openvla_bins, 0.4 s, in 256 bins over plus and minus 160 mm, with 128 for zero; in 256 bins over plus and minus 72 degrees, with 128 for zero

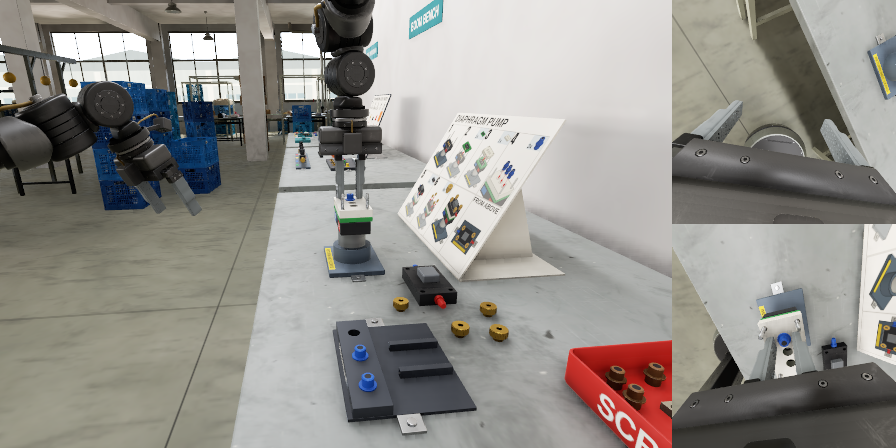R 27 -60 752, 2 95 30, 100 -4 8, 23. L -307 -33 758, 34 78 52, 80 5 -59, 110. Base. Camera 298, -2 -96 -29

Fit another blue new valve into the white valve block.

128 124 126 128 128 128 55 128 128 128 128 128 128 255 128 128 128
